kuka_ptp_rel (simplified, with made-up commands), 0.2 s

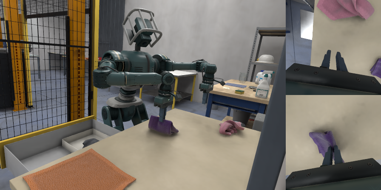R joints 82 40 -82 102 -96 93 -131, 460 -162 243, 1 0 -100, 21 -98 0, 7. L joints 97 48 -94 101 -85 91 -115, 469 219 289, 0 1 -100, 21 -98 -1, 18. Torso joints 376. Base. Camera 1024 -820 568, -72 65 -24, 66 75 8

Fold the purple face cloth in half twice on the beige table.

R: PTP_REL {A1 -0.84, A2 1.54, A3 -0.28, A4 -0.36, A5 -0.68, A6 -0.94, A7 -1.88}
R: GRIP(4.4)
